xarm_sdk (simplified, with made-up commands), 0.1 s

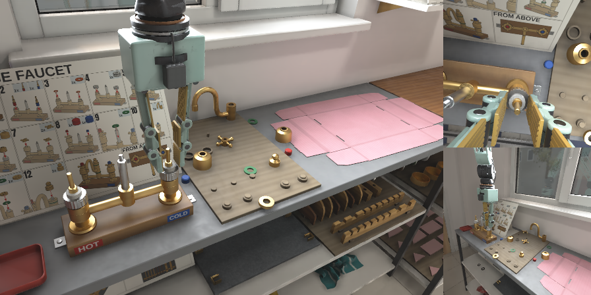R 614 439 920, 0 0 -100, 0 -100 0, 32. Camera 109 617 1303, 71 -42 -56, -48 -87 5
arm.set_servo_cartesian([614.4, 438.6, 919.5, 179.8, -0.1, -0.1])
arm.set_gripper_position(155)

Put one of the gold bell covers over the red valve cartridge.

arm.set_servo_cartesian([614.3, 438.5, 943.6, 179.8, -0.1, -0.1])
